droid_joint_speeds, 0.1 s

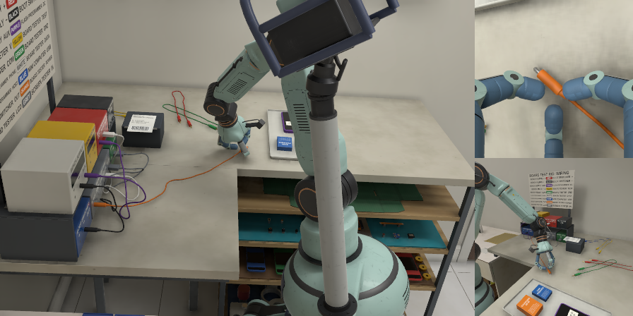R joints 27 3 125 -40 44 -67, 272 -288 867, -17 -51 -84, 27 80 -54, 20, tips 0 -18 133, 15 9 133, -16 9 133. Torso joints 114. Base. Camera -117 1117 1683, 24 -83 -51, -95 -31 6

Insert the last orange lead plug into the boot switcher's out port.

[0.01, 0.11, 0.04, -0.10, -0.12, 0.13, 0.86, 0.000, 0.000, 0.000, 0.000, 0.000, 0.000, 0.000, 0.000, 0.000, 0.000, 0.000, 0.000, 0.00]
